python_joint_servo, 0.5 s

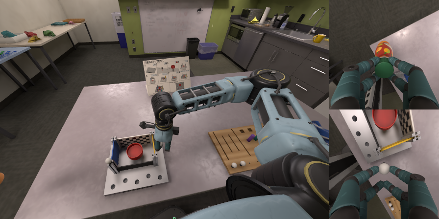R joints 95 51 -99 130 -91 85 -65, 354 -143 969, 0 -2 -100, 81 -59 1, 19, tips 19 -17 130, 19 18 131, -19 5 129, -19 -7 129. L joints 112 65 -92 71 -87 110 -36, 491 471 1146, 0 0 -100, 74 -67 0, 16, tips 19 16 130, 19 -16 130, -19 -13 130, -19 12 130. Torso joints 723. Base. Camera 128 -33 1426, 64 -31 -71, -43 -90 0
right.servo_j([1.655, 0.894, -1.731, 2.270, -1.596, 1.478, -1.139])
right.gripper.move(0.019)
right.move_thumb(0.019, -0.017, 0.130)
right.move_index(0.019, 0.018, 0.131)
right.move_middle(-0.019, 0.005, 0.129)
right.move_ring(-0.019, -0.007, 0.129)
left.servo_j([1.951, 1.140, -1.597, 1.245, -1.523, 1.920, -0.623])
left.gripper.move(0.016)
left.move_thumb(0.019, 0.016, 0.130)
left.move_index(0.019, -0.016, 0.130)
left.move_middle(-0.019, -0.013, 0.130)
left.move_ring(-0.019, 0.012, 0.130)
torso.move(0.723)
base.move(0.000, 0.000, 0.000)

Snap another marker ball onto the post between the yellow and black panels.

right.servo_j([1.584, 0.774, -1.767, 2.225, -1.688, 1.415, -1.062])
right.gripper.move(0.004)
right.move_thumb(0.019, -0.008, 0.127)
right.move_index(0.019, 0.002, 0.125)
right.move_middle(-0.019, -0.007, 0.123)
right.move_ring(-0.019, 0.005, 0.123)
left.servo_j([1.954, 1.139, -1.596, 1.245, -1.522, 1.924, -0.621])
left.gripper.move(0.000)
left.move_thumb(0.017, -0.009, 0.117)
left.move_index(0.026, 0.020, 0.105)
left.move_middle(-0.011, 0.015, 0.113)
left.move_ring(-0.011, -0.017, 0.113)
